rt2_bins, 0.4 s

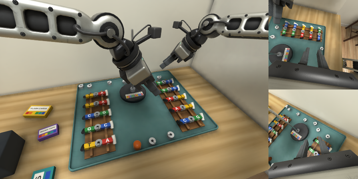R 567 -251 155, 39 46 -80, 76 -65 -1, 34. L 386 -136 185, -1 -58 -82, -100 1 0, 26. Base. Head -12 42. Camera 122 -18 429, 73 -16 -66, -21 -98 0

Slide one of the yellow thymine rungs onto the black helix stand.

0 175 113 78 132 123 78 176 137 70 85 122 128 133 194 128 128 128 128 128
